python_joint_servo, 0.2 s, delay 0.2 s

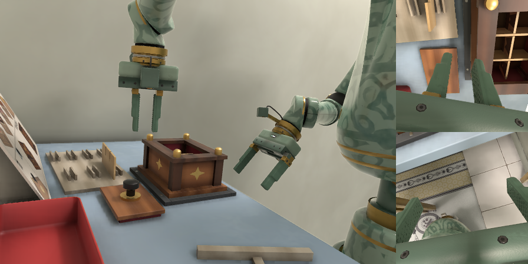R joints 29 19 -80 108 26 -68 51, 316 76 10, 37 52 -77, 81 -59 -1, 110. L joints 83 52 -95 96 107 -91 27, 480 290 127, 0 0 -100, -71 -70 0, 27. Torso joints 376. Base. Camera 100 756 231, 48 -86 -18, -86 -50 9
right.servo_j([0.504, 0.331, -1.396, 1.878, 0.448, -1.178, 0.887])
right.gripper.move(0.110)
left.servo_j([1.440, 0.905, -1.652, 1.671, 1.874, -1.583, 0.468])
left.gripper.move(0.027)
torso.move(0.376)
base.move(0.000, 0.000, 0.000)

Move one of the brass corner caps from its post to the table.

right.servo_j([0.504, 0.330, -1.397, 1.876, 0.447, -1.177, 0.886])
left.servo_j([1.472, 0.696, -1.677, 1.519, 1.903, -1.585, 0.525])
